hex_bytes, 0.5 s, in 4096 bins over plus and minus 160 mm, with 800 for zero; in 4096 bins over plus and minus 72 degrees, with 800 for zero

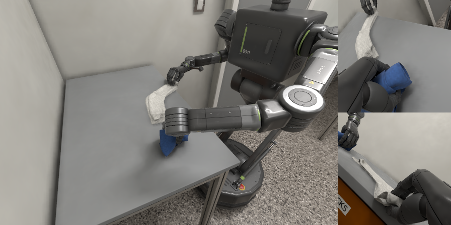R 23 504 914, -42 70 -58, -41 -72 -56, 3, tips 15 37 125, 21 54 126, 3 54 126, -13 52 122, -28 52 110. L 30 504 454, 0 100 0, 6 0 -100, 6, tips 17 -43 119, 21 -64 124, 4 -65 123, -12 -66 122, -28 -67 110. Base. Camera 707, 0 62 78, 100 0 0

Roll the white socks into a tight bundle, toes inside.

81890B7B79E48127F8FF78329AD7287DF7057998137697C37FF7DB8018008008007FB7FC8017FC7FF803FFF7D29368B680576684D8017D08267FE8448077FE82A801800800800
